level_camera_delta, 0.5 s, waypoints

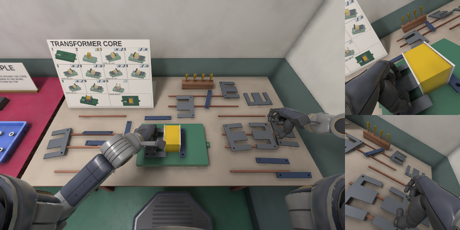R 397 513 296, -21 98 0, 1 0 100, 27, tips 16 18 107, 16 76 108, 6 44 74, -10 40 66, -22 39 60. L -69 560 254, 26 97 0, -3 1 -100, 23, tips 18 -20 107, 17 -72 108, 7 -45 62, -10 -43 56, -22 -42 51. Base. Head 0 55. Camera 593, 0 82 57, 100 0 0

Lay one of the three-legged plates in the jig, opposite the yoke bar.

R500500500500500500501t500500500i500500500m500500499r500500500l500500500 L513499500500500500485t499485495i502515494m500500500r500500500l501501500 B500500500
